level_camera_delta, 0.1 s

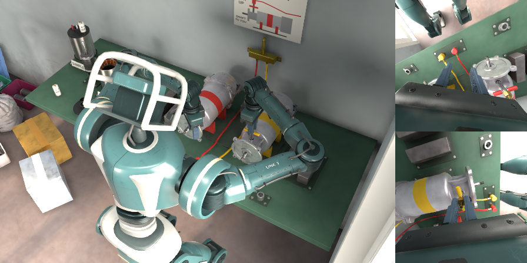R 143 1115 999, 0 100 0, -55 0 -84, 15. L -79 1123 1002, 0 100 0, -35 0 94, 42. Base. Camera 1328, -4 75 66, 100 6 0

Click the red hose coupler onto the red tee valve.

R501500501501502500485 L504548478499464500500 B500500500
